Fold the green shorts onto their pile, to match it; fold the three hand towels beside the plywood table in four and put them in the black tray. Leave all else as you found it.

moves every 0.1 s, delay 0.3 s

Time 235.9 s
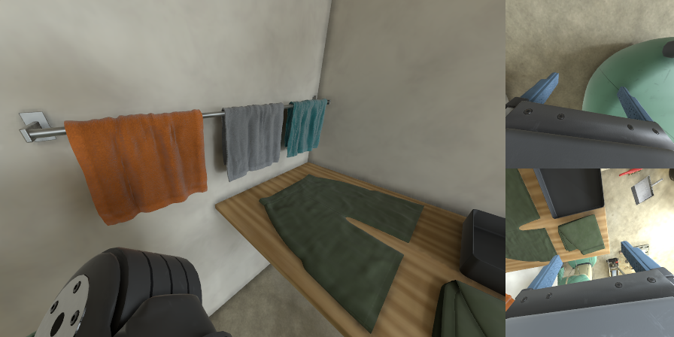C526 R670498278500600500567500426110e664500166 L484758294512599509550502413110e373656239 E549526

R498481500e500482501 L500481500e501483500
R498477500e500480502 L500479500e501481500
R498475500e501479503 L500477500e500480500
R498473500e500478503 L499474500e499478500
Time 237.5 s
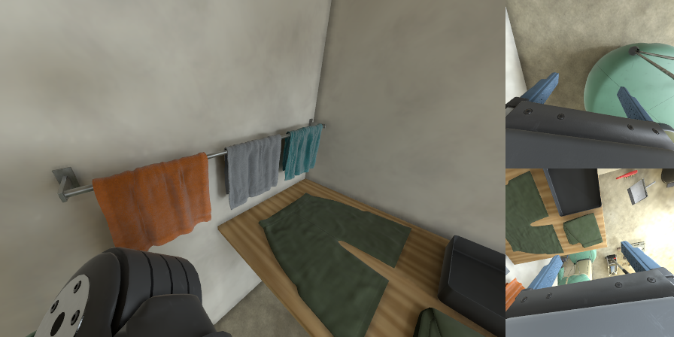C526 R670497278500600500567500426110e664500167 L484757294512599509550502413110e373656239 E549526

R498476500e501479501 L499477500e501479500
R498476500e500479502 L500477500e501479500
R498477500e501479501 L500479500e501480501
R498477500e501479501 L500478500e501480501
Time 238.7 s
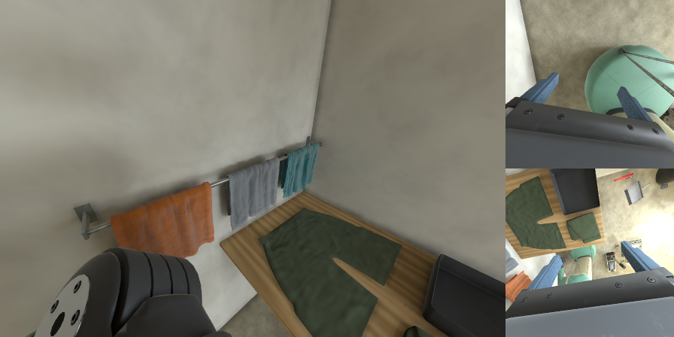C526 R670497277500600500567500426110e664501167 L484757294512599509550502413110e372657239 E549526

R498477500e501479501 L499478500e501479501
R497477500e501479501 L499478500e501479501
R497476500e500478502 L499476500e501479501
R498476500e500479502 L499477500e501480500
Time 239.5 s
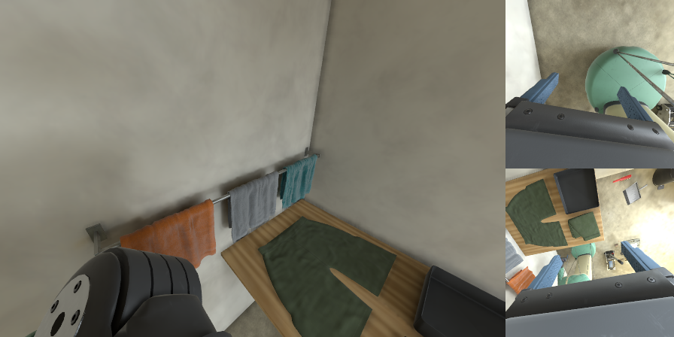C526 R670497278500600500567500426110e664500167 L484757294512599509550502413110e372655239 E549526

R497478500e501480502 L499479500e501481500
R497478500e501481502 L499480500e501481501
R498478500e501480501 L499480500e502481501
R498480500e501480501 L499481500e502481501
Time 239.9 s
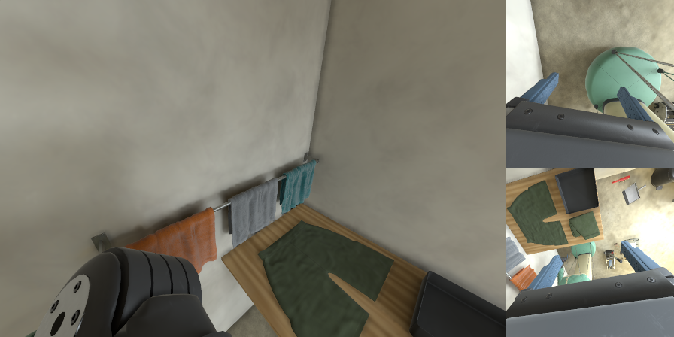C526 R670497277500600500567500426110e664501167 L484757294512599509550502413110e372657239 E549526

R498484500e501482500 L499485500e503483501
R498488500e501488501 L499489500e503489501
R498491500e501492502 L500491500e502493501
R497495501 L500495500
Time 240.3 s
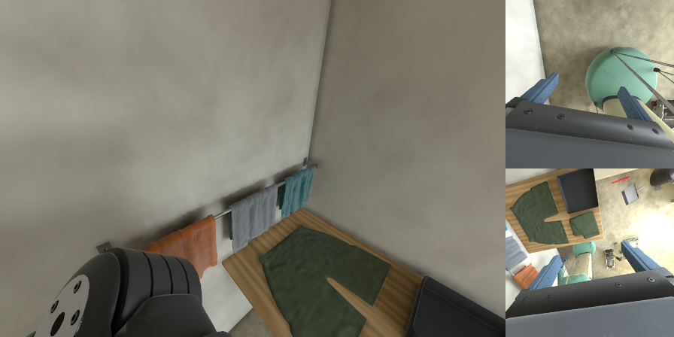C526 R669498277500600500567500426110e664501166 L484758294512599509550502413110e372657239 E549526

R497496501 L499497500
hold
hold
hold
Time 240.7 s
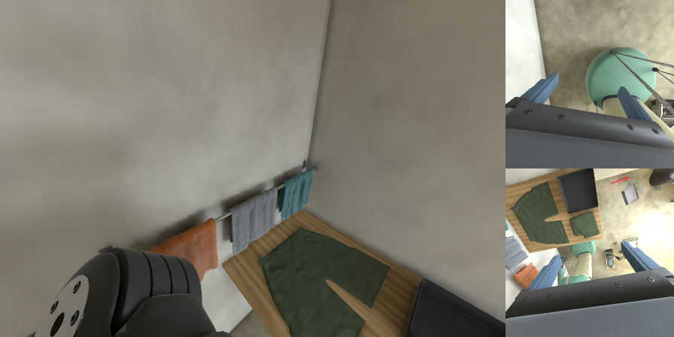C526 R669499278500600500567500426110e664500166 L484759294512599509550502413110e373656239 E549526

E498501
E482510
E454525
E419543
E390558
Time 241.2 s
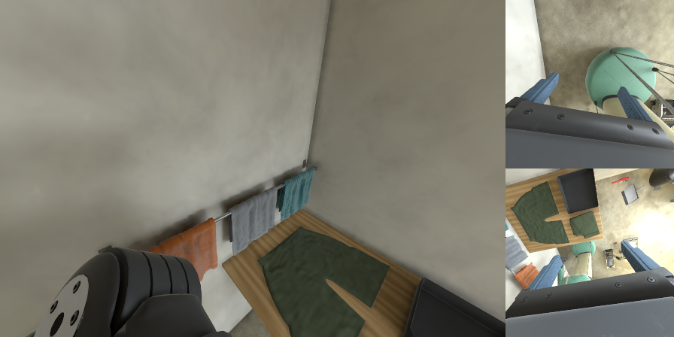C526 R669499278500600500567500426110e664500167 L484758293512599509550502414110e373656238 E549526

E372567
E371568
E385561
E416545
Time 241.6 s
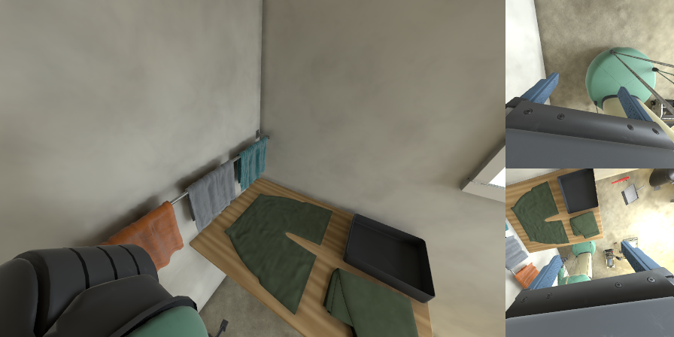C536 R644495331500600500588500452110e676496224 L464755284508599512576502435110e377652195 E529536

hold
hold
hold
hold
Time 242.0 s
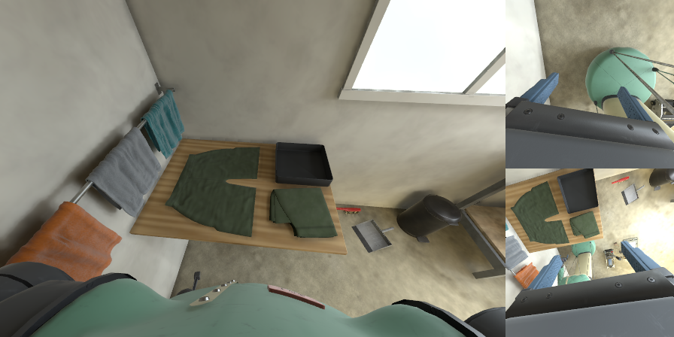C551 R581490386500600500600500499110e659491306 L443749260501599515597502478110e407647141 E501551

hold
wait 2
L495489503501497500500
L490478507501494500496
L487470509501492500500
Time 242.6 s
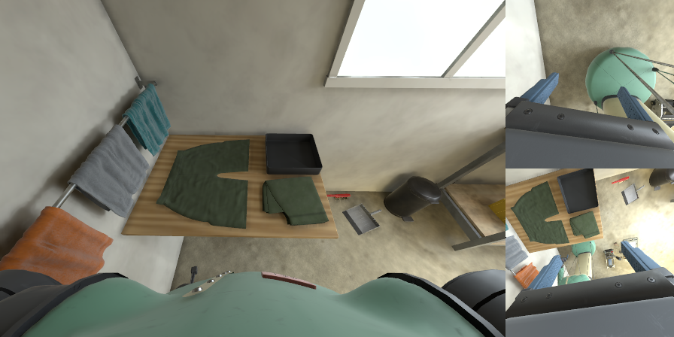C552 R577489388500600500600500501110e657491310 L442749259501599515598502480110e410647139 E500552

L486467511501491499494
L485465513501490499500
L483463514502489500497
L481461516502488500500
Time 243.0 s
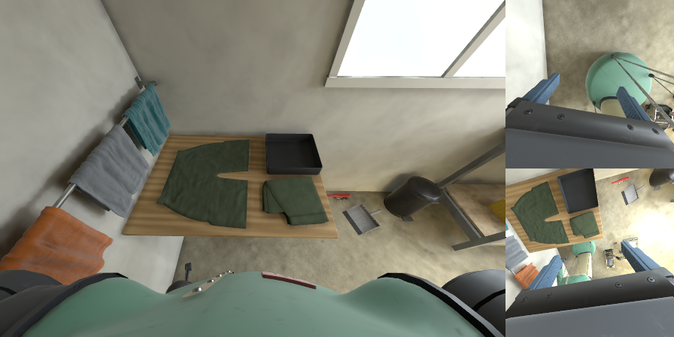C552 R577489388500600500600500501110e657491310 L438740262500599516599502489104e411645138 E500552

L481460518502487500496
L481462519502486500500
L480463520502486500497
L479465522502486499500
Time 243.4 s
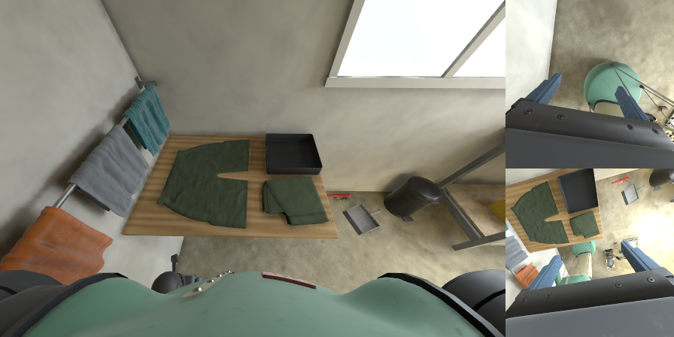C552 R577489388500600500600500501110e657491310 L430722270497598518600501508097e415646137 E500552

L479468523502485499496
L477471526502484500500
L478476526502484500494
L478479527503483500500
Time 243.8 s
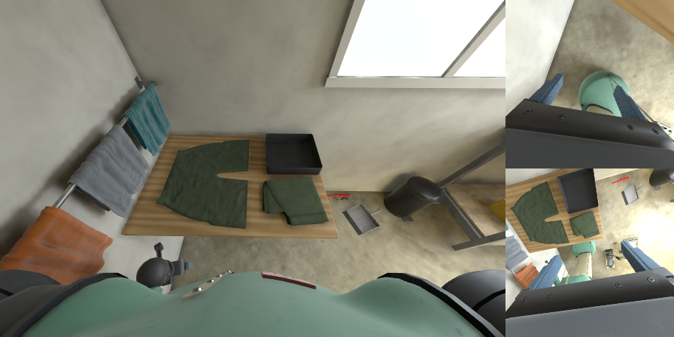C552 R577489388500600500600500501110e657491310 L422709278495598520596500527090e419650140 E500552

L479482528503482500494
L479484529503481499500
L479485531503481499494
L479486533503481500500
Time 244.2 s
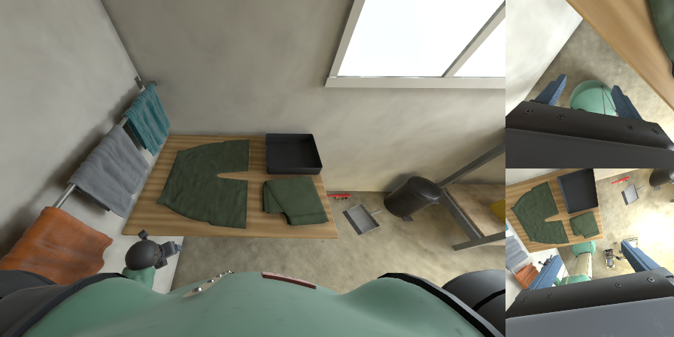C552 R577489388500600500600500501110e657491310 L412698291489597521585498552078e428665155 E500552

L480488532503482500494
L480489533503482499500
L480491534503482499494
L482494536503482500500
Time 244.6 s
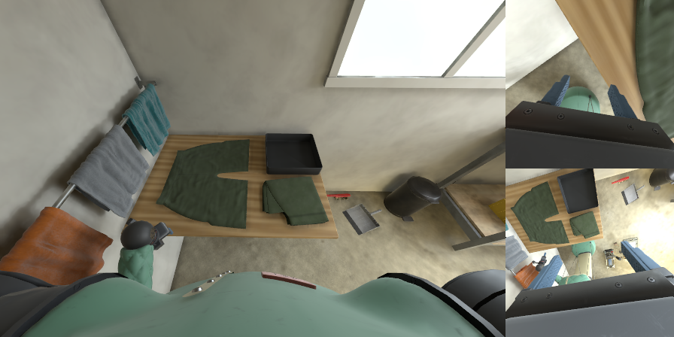C552 R577489387500600500600500501110e657491309 L403692304485596522567494574066e435677174 E500552

L482496536502483500495
L483498537501483500500
L484500535499484500495e502512557
L485501536499485500500e499509556
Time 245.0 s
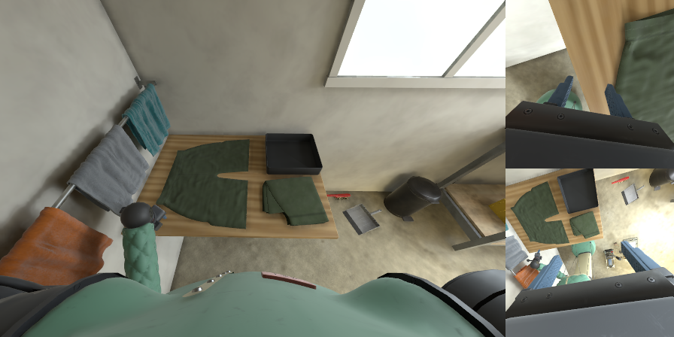C552 R577489387500600500600500501110e657491309 L396690320480596521546490588055e440686197 E500552

L486502536499486500496
L487504535499487500500
L488505535499488500497
L490505533499488500500
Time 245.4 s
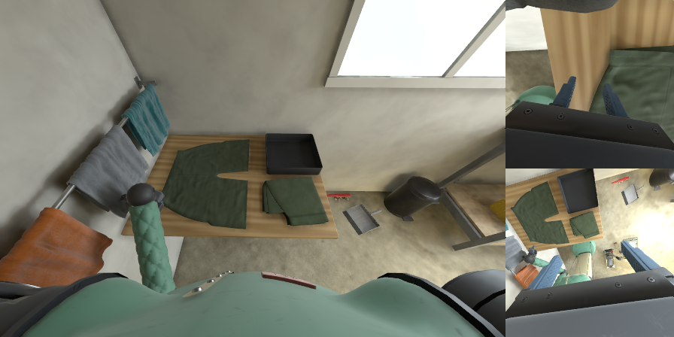C552 R576489387500600500600500501110e657491308 L389691335476596514524492597046e441690219 E500552

L491505531499489500497
L492504527499491500500
L493504523499493500500e497498531
L495502513500496500500
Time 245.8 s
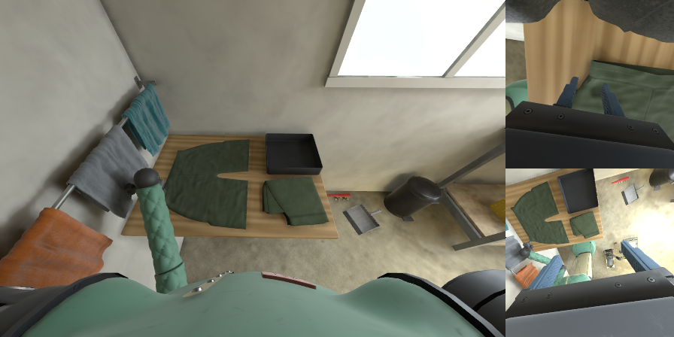C552 R577489386500600500600500501110e657491308 L385693349475596508507494600040e442691238 E500552

hold
hold
hold
hold
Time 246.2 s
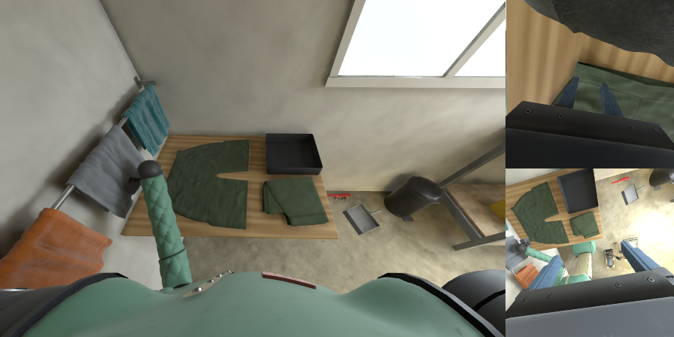C552 R577489386500600500600500501110e657491307 L383695355474597505500495600040e441690245 E500552

hold
hold
R497500499
R495502499500500501500
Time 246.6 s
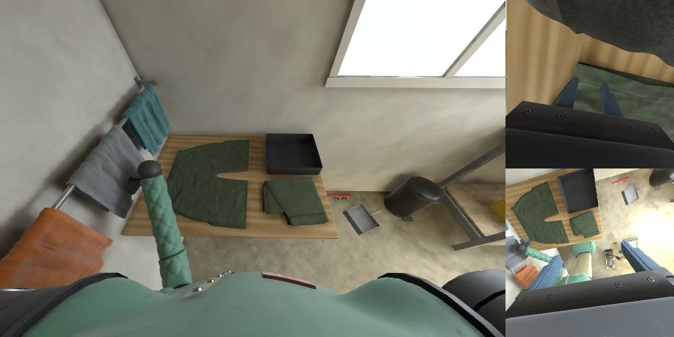C552 R577489386500600500600500501110e657491308 L383694355474596505500495600040e441690245 E500552

R493504500500500502500
R491507501499501503500
R488509502499501504500
R486511503499501505500
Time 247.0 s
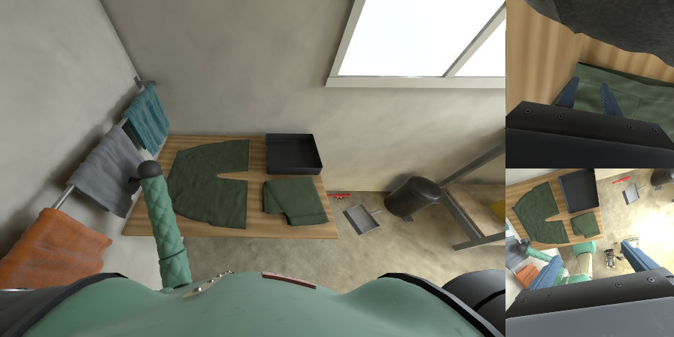C552 R576490386499600500600501501110e657491308 L383694355474596505500495600040e442690245 E500552

R483514503499501506500
R480516503498502506500
R478518502498502507500
R476520502497502508500e498511511
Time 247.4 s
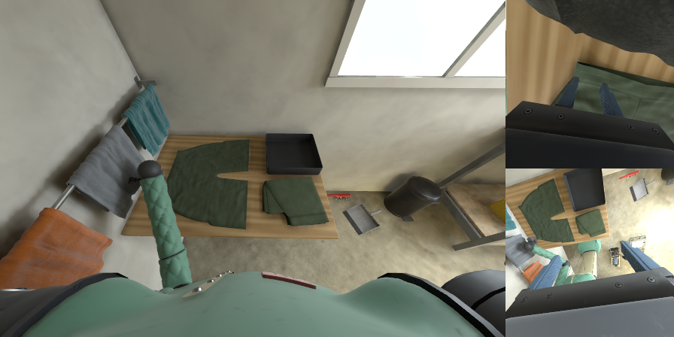C552 R571495388492600498600508500110e657494310 L383694355474596505500495600040e441690245 E500552

R475522502497503509500
R473522502496504510500
R471524501495504511500
R469524501495505511500
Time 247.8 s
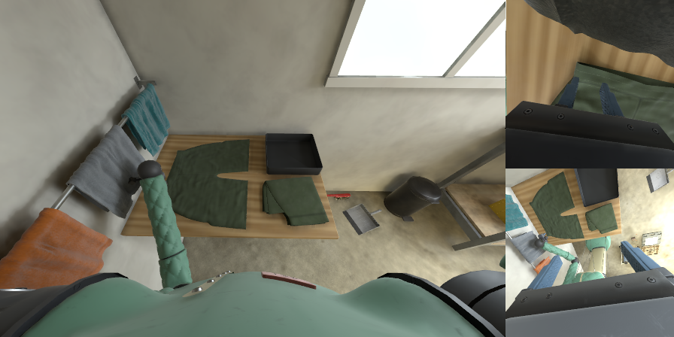C552 R561505390480598494598520495110e657499314 L383695355474596505500495600040e442690245 E500552

R466526500494506512500
R464526498492506513500
R464526497491507514500
R463525496490508514500e498524514
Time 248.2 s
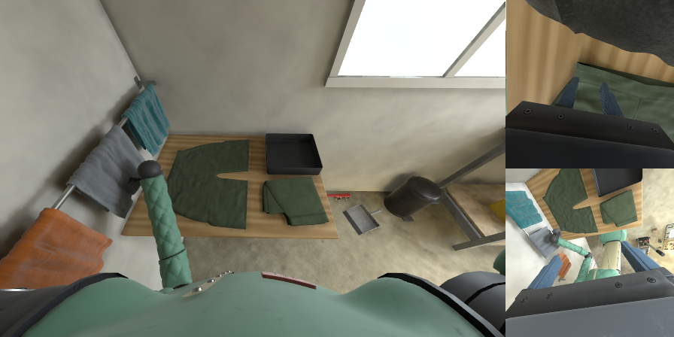C552 R548516391464593488593534486110e657507318 L383695355474596505500495600040e442690245 E500552

R463525495489508514500e498523513
R463523494487509514500
R463523493486510515500
R464522493485511515500
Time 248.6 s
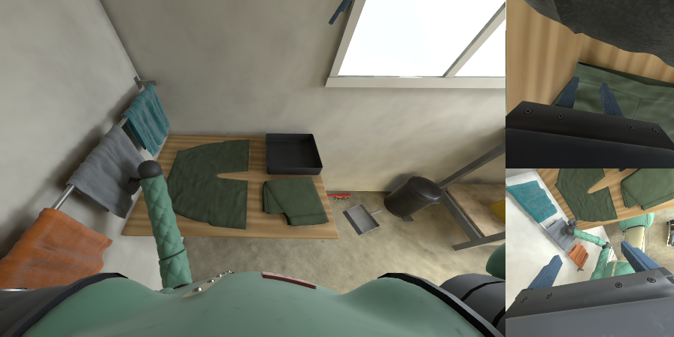C552 R535526390447583481584547472110e658514322 L383695355474596505500495600040e442690245 E500552

R464521493483512515500
R465519494481512514500
R466519494480513514500
R468518495479513514500
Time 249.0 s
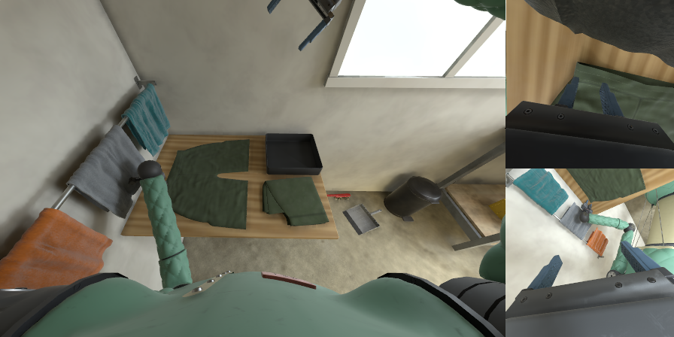C552 R518538387426562474565554446110e658527327 L383695355474596505500495600040e442690245 E500552

R470518495477514514500
R473516496475514513500
R476517497474515512500e498540506
R478519499473515511500
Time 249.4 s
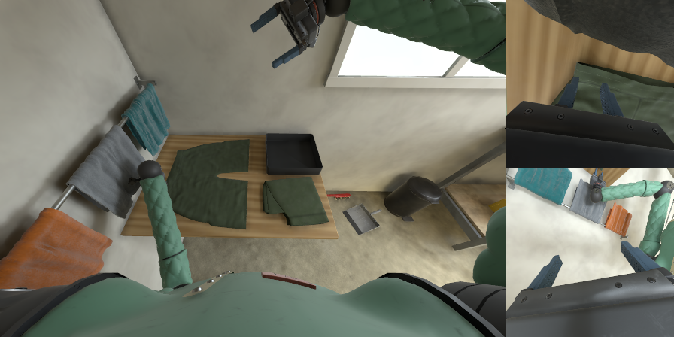C552 R505546385411537474541543420110e658540330 L383695355474596505500495600040e442690244 E500552

R480521501471515511500
R481523502471515511500
R482527502470515510500
R482531501470515509500
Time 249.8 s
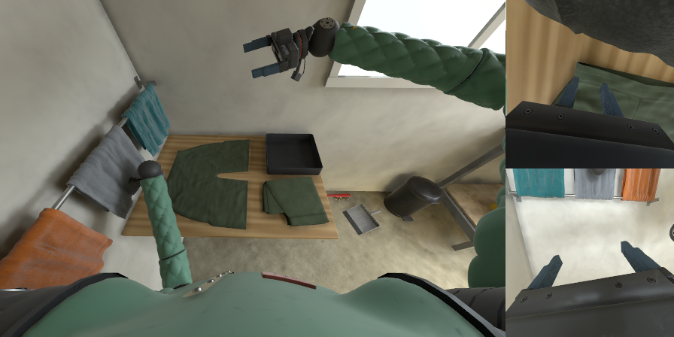C552 R497554385403516483520516403110e658551331 L383695355474596505500495600040e442690244 E500552

R481538499469516508500
R479544496471516506500
R475552492472516504500
R473555487474515501500
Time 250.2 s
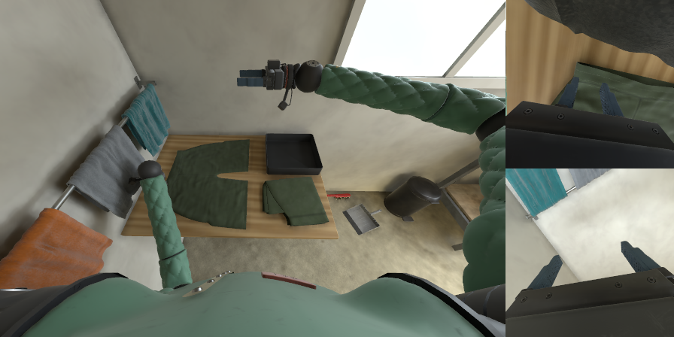C552 R489569386400498505496467406110e657571330 L383695355474596505500495600040e442690244 E500552

R473559482476514498500
R473561478478514496500e479537507
R476559476479513495500e478538506
R479561473478513493500e477537505
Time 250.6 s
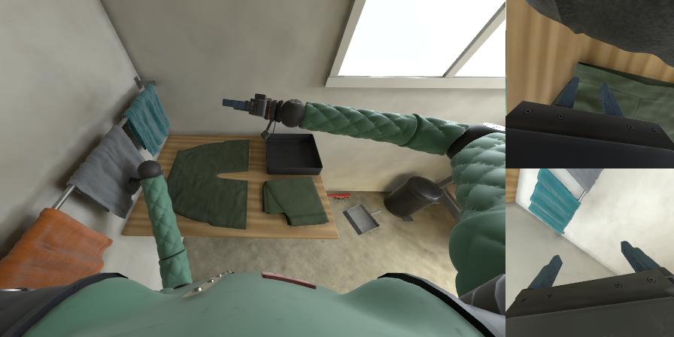C552 R479589383403501525480436426110e653584331 L383695355474596505500495600040e442690245 E500552

R483559474478513492500e477534504
R487557474478514492500e477534502
R491555475478515492500e476534500
R495551477477515493500e478534497
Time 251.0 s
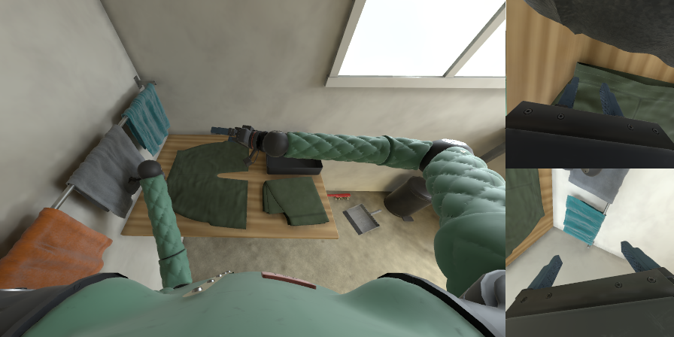C552 R470615373410519540462419455110e645599333 L383694355474596505500495600040e442690245 E500552

R499550480475517493500e479535494
R503547483475519493500e480535492
R506544485476520494500e480534490
R508542486476521495500e482533488
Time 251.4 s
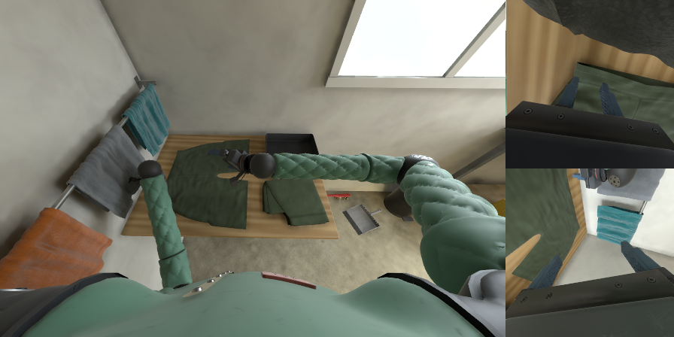C552 R468642362426547548446416500110e633619331 L383694355474596505500495600040e442690245 E500552

R510538486477521495500e483531487
R511535485479520495500e483530486
R511533484480519495500e484528485
R512530482481519494500e484527484
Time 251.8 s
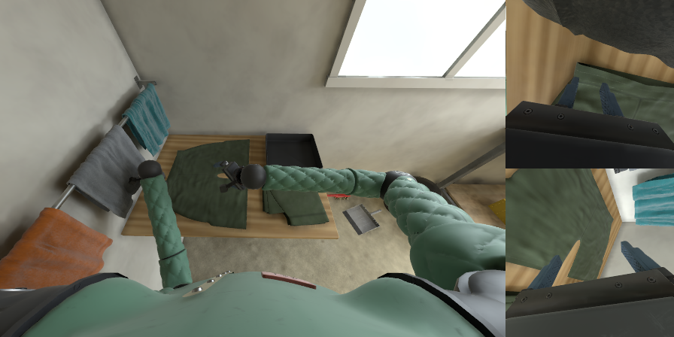C552 R471660356445569547447428544110e626634326 L383695355474597505500495600040e442690245 E500552

R512527481482518494500e485524484
R512526480483518494500e485524484
R511522480485517494500e486522485
R511519479486515493500e487520485
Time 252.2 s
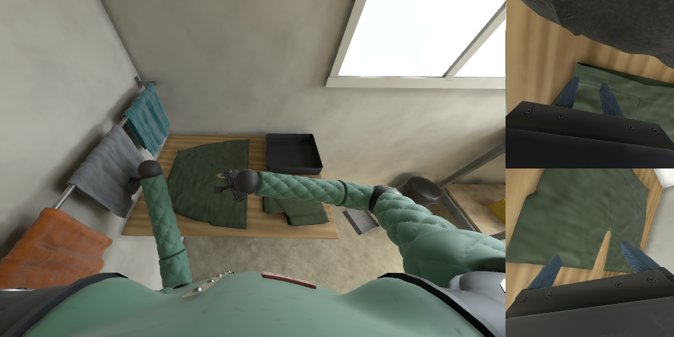C552 R476674349463585537458450576110e620646318 L383695356474597505500495600040e442690245 E500552

R511517478486514493500e487519485
R510515479488512494500e489517486
R510513480489512494500e490516486
R509511481490510494500e490513488
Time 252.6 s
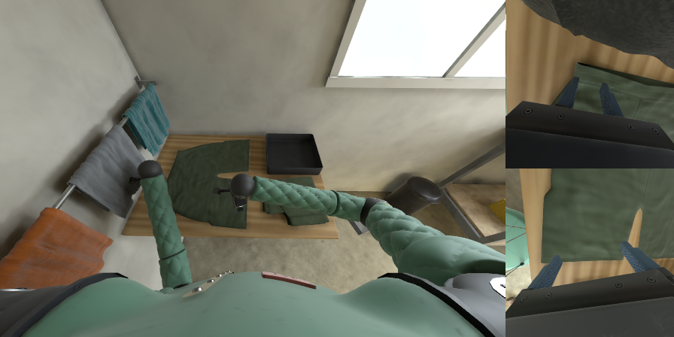C552 R481683341479595524474471592110e614655312 L383695356474597505500495600040e442690245 E500552

R508509482491509494500e490512488
R507508484492508494500e491511489
R507506485493507495500e493509491
R506504487494506496500e494507493
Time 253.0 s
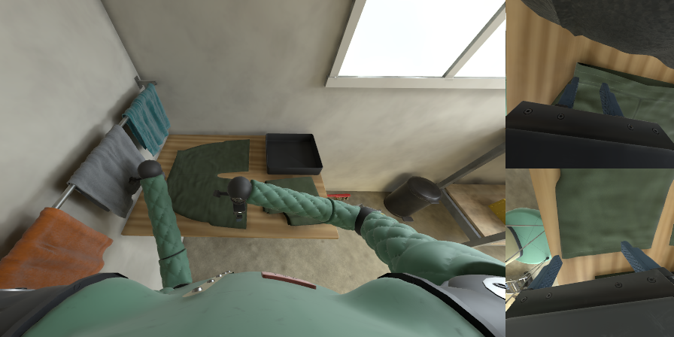C552 R485688333490599512487487598110e611661305 L383695356474597505500495600040e442690245 E500552

R505503489495505497500e495506493
R504502491496504497500e495505495
R503501493498503498500
R502501495498502498500
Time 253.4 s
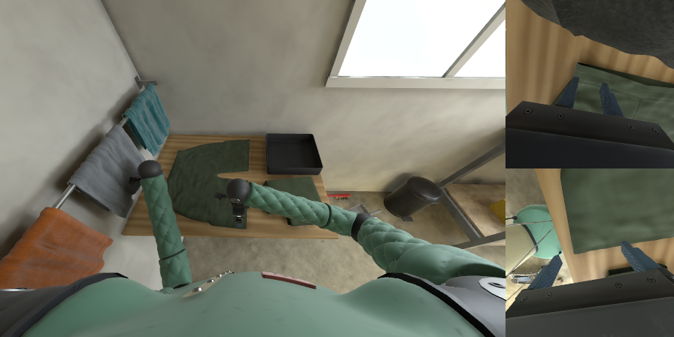C552 R487691328497600503496497600110e608665301 L383695356474597505500495600040e442690245 E500552

R502500497
hold
R501499499
hold
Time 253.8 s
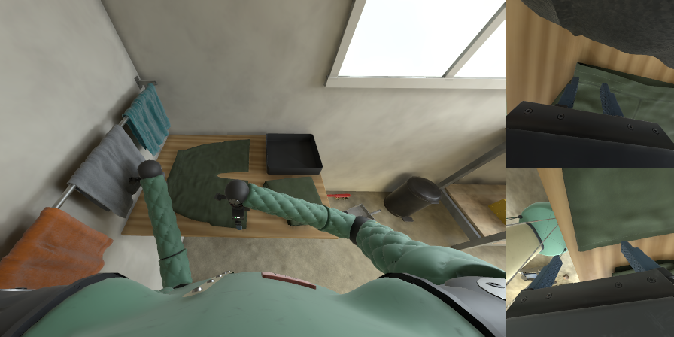C552 R488691326500600500499500600110e607666300 L383695356474597505500495600040e442690246 E500552

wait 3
R501498498
hold
hold
R501503498500500500489 L500501499499500500500
R501507496500500500472 L499504499499500499503
R502511495 L498506499499500499500
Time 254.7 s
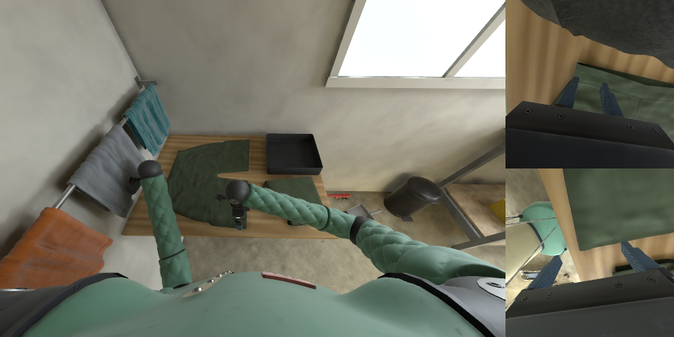C552 R488691326500600500499500600110e607666300 L383695356474597505500495600040e442690245 E500552

R501512495501500500460 L498507498498499499500
R501513495501501500475 L498508498498499499500
R501514496500501501476 L498510498498500499500
R501515497500500501500 L499511498498500499500
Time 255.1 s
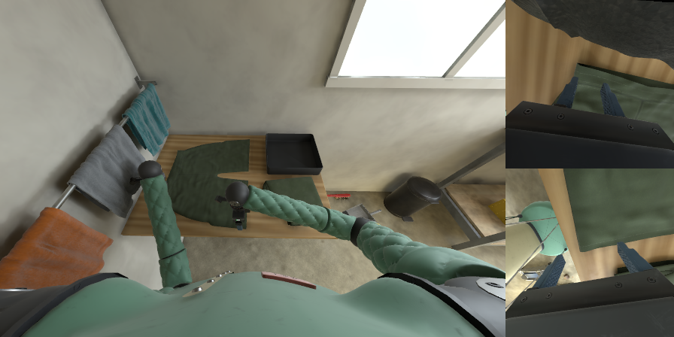C552 R489694325500600500499500600086e608666299 L383697356475597504500496600043e442690246 E500552

R501515497 L500510498499500499503
R501515498 L501511499499500499500
R500513499 L501511499
R500511499 L500510499
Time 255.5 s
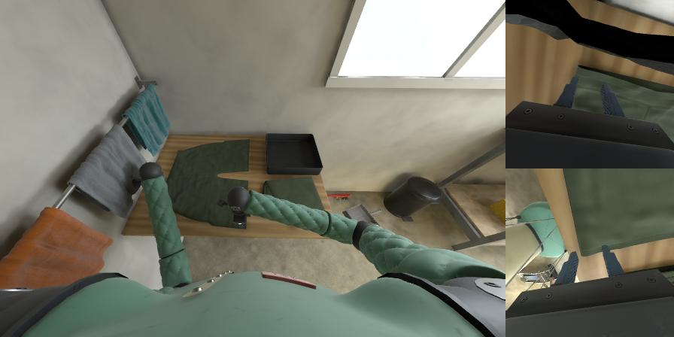C552 R489701324500600500500500600044e610667296 L382701355477597501500499600043e442690246 E500552

R500510499 L500509499
R501509500 L501507499
R501507500 L501506499
hold
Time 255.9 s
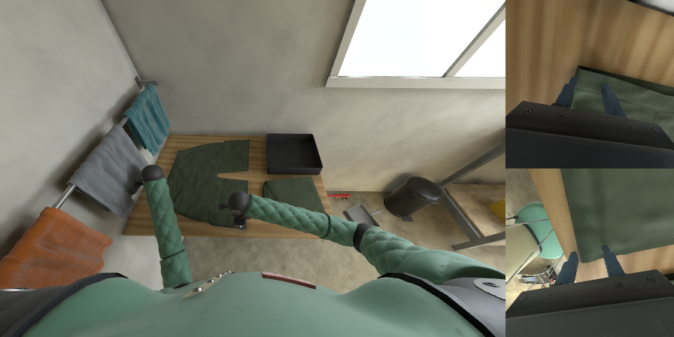C552 R489707323500600500500500600044e610668294 L382707355478597499499500600046e443690245 E500552

L500500500500500500497
L501499500501500500508
R500499499
L500498499500500500500
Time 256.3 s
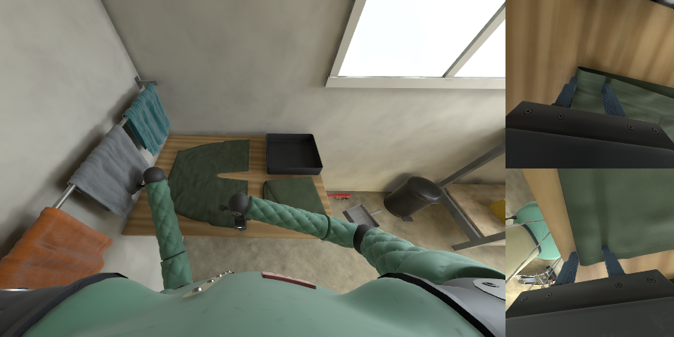C552 R489710323500600500500500600044e610668293 L382709355478597500500500600046e443690244 E500552

L500498499
hold
hold
hold
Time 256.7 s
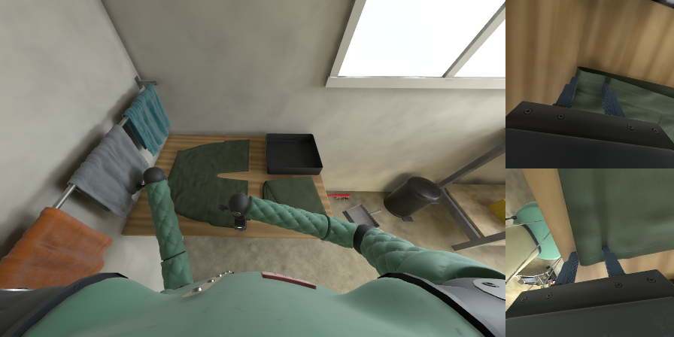C552 R489710323500600500500500600044e610668293 L382709355478598500500500600044e443690245 E500552

hold
hold
L501498499
L501497499
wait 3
R501500499 L500500499
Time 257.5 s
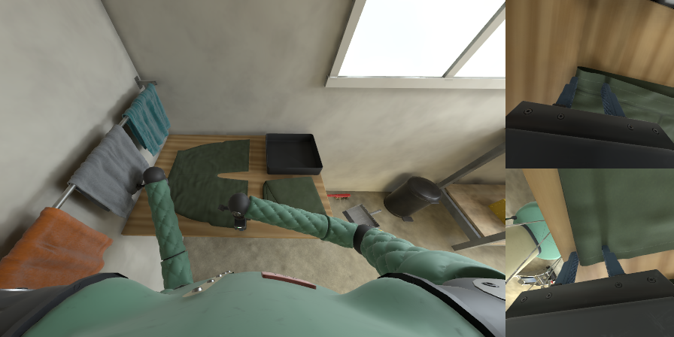C552 R489710323500600500500500600044e610668293 L382709355478598500500500600044e443690244 E500552

R501501499 L500502499
R500502499 L499502499
R500502499 L499502499e496500501
hold
R500502499
hold
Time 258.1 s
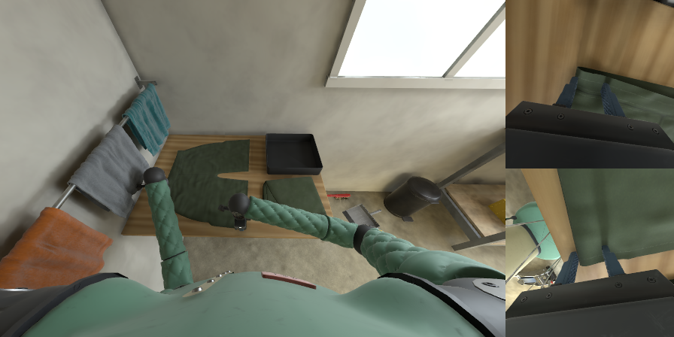C552 R489711324500600500500500600044e610668293 L382710355478598500500500600044e443690244 E500552

hold
R500502499500500500493 L500502499500500500493
R500502500
L500501500
hold
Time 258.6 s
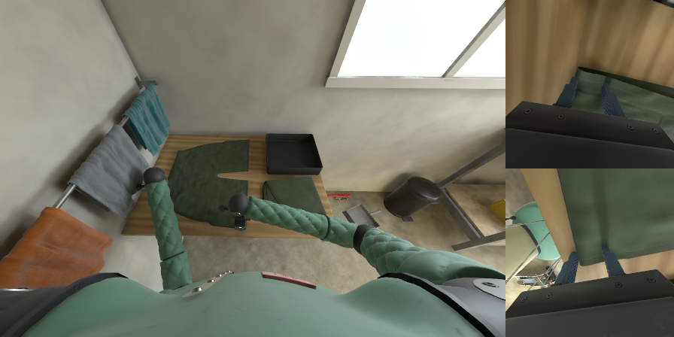C552 R489711324500600501500499600044e610668294 L382710356478598500500500600044e443690244 E500552

hold
hold
R500502499499500500495 L499501499500500500495
hold
R501502499
